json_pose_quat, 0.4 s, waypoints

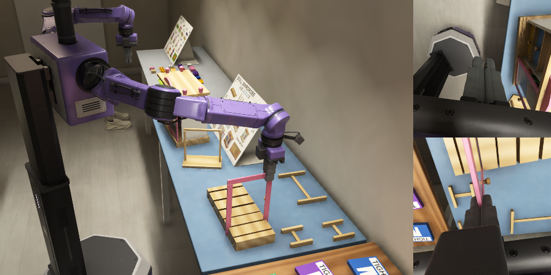R 422 -674 222, 0 -1 -100, 30 95 0, 4. L 413 299 349, 0 -1 -100, 87 -50 0, 5. Base. Camera -371 -1426 962, 51 71 -49, 81 -58 1
{"right": {"position": [0.422, -0.674, 0.222], "rotation": [0.001, 0.153, 0.988, -0.002], "gripper": 0.004}, "left": {"position": [0.413, 0.299, 0.349], "rotation": [0.002, 0.866, 0.500, -0.002], "gripper": 0.005}, "base": [0.000, 0.000, 0.000]}

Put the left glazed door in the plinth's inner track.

{"right": {"position": [0.425, -0.667, 0.290], "rotation": [-0.005, 0.155, 0.988, -0.001], "gripper": 0.000}, "left": {"rotation": [0.003, 0.866, 0.501, 0.000], "gripper": 0.007}}
